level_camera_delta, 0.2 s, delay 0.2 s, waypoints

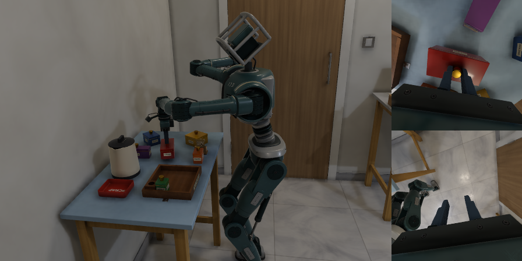R 243 555 2148, 0 100 0, 28 0 96, 37. L -194 649 1555, 0 100 0, -7 0 100, 21. Base. Camera 745, -2 36 93, 100 6 0

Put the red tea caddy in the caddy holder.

R500500500500501500500 L508464461501473500479 B500500500
